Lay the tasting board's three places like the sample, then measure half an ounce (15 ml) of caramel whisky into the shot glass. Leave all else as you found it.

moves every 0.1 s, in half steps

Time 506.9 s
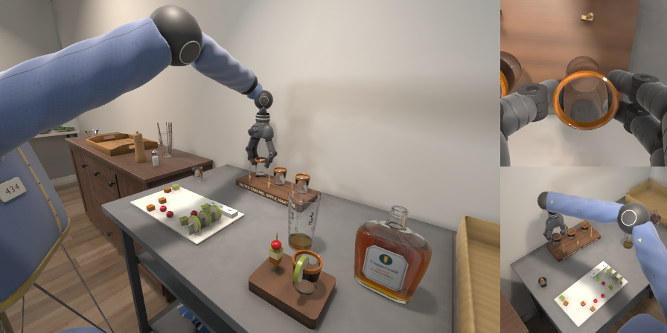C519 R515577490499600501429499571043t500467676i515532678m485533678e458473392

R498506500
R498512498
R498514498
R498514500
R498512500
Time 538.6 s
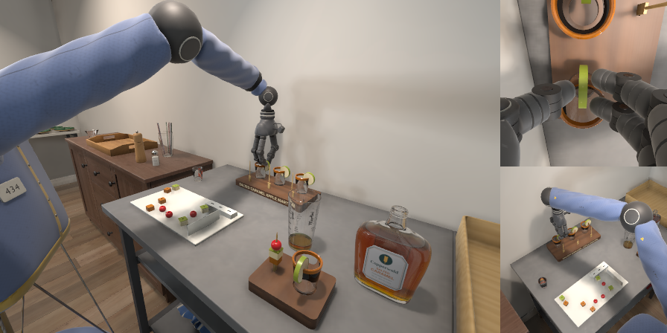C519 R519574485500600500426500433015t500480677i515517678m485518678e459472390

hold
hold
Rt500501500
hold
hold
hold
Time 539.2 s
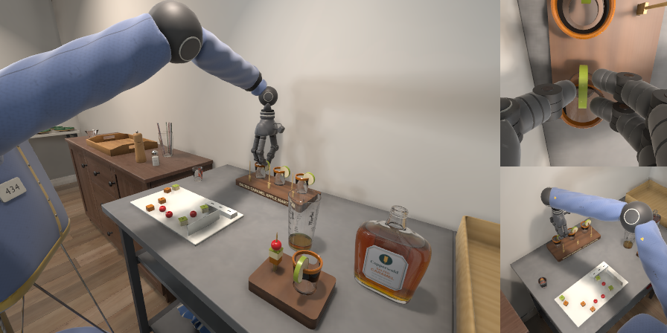C519 R519574485500600500426500433014t500481677i515517678m485518678e458472390

R496472499
R492446499t500496500i500504500m500503500
R469440493500508500500t500492500i500508500m500508500
R442458485500518500500m500507500
R419476475500526500500
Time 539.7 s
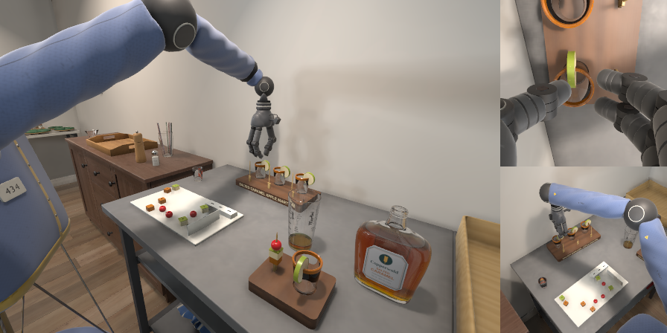C519 R514564484500600500422500437026t500475677i515523678m485523678e457465386

R401492470500530500500e520476438
R394504469498532502500e509470443
R391510471500532502500e508476451
R393514473500534502500e517494454
R395520471500536502500e527510458
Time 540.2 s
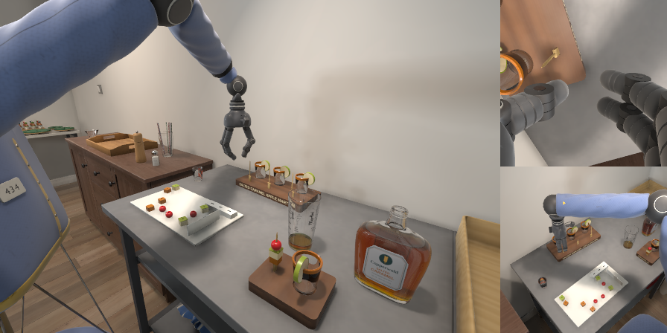C519 R487565476501600500407501462030t500473677i515525678m485525678e460458369

R396522469499538504500e528516464
R393526471499536504500e513502472
R393526471500536502500e501492480
R391524471500534502500e504498485
R391526471499534504500e516514486
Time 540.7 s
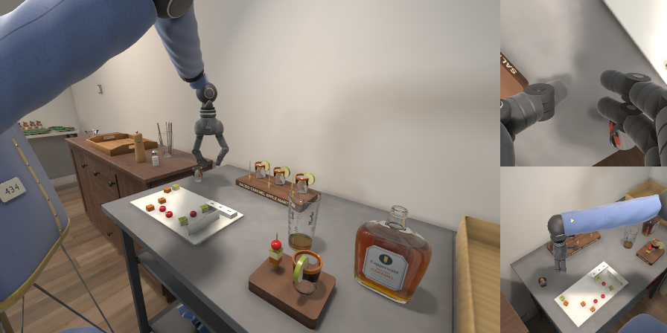C519 R460571468501600501400501494030t500473677i515525678m485525678e463457361

R396528469499536504500e519522493
R395528471500536502500
R393526471500534502500
R395524473500534502500
R399524474497532504500e508520515
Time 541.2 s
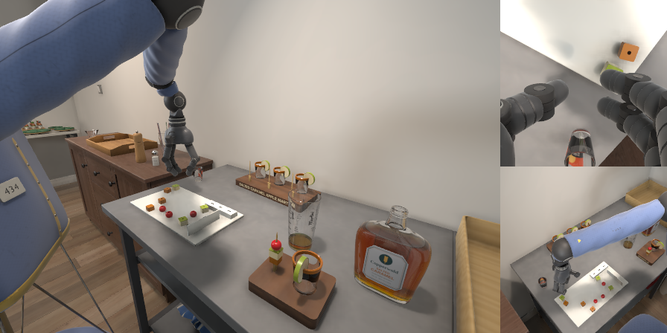C519 R433579460501600501403501526030t500473677i515525678m485525678e467462360

R418520479497526504500
R444512485500518502500
R471506493
hold
R498500502498500502500
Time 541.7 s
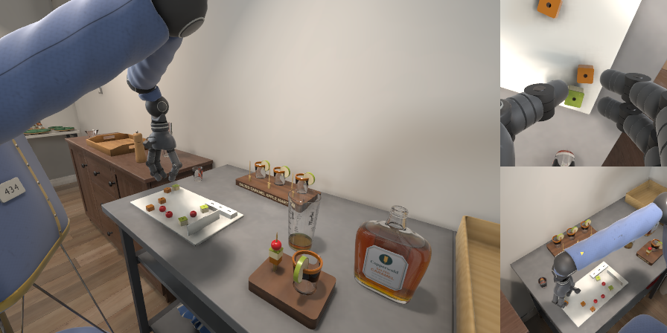C519 R421582457500600501408500539030t500473677i515525678m485525678e467464363

hold
R498498502
R498502500
R496520499
R494540501
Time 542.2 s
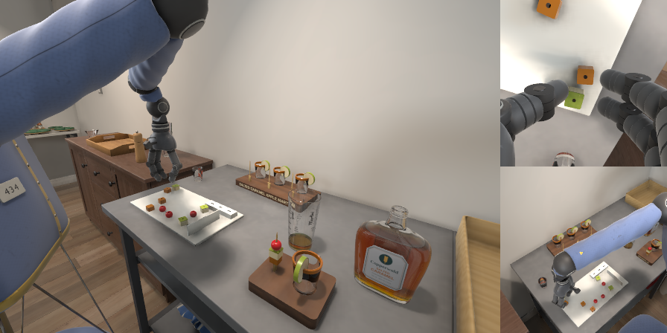C519 R421584457500600500408500539030t500473677i515525678m485525678e467465364

R496548501
R498540502
R496530501e509518509
R496522501e505510507
R498512500
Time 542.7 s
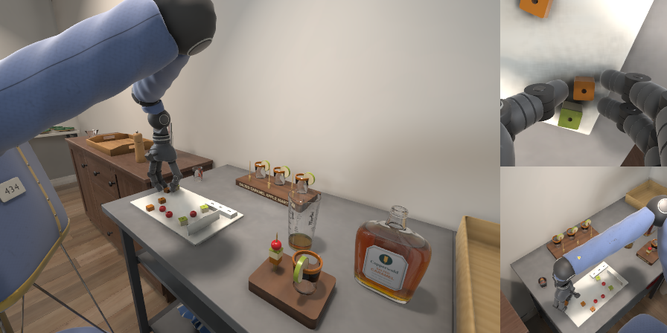C519 R420594457500600500408500539030t500473677i515525678m485525678e470470367

R498504500
hold
Rt500505500i500494500m500495500
hold
Rt500506500m500495500
Rt500506500i500494500m500495500
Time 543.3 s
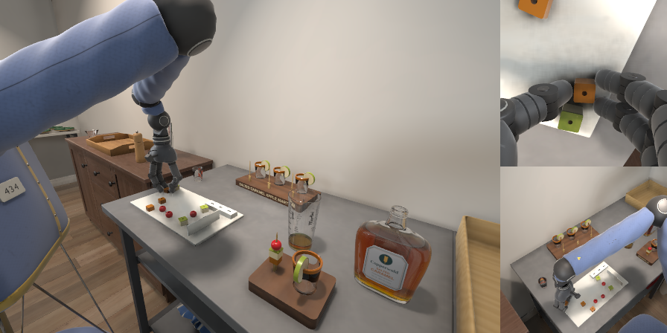C519 R420594457500600500408500539020t500478677i515520678m485521678e470470367

Rt500505500i500494500m500495500
Rt500501500i500499500m500499500
Rt500504498i500498498m500498498
Rt500507497i500496498m500496498
hold
hold
